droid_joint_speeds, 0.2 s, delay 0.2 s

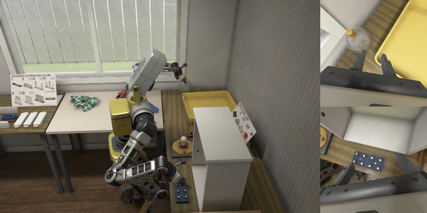R joints -50 23 81 138 -91 92 -31, 187 -437 162, 55 15 -82, 26 -97 0, 110. L joints 100 77 -101 85 -113 61 22, 528 554 197, 50 31 -81, 20 -95 -24, 40. Torso joints 349. Base. Camera -136 -1310 1231, 20 81 -55, 97 -24 -1

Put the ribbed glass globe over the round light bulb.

[0.00, 0.00, 0.00, 0.00, 0.00, 0.00, 0.00, 0.00, -0.13, -0.17, 0.09, -0.63, 0.09, -0.23, 0.31, 0.63, 0.000, 0.000, 0.000, 0.00]
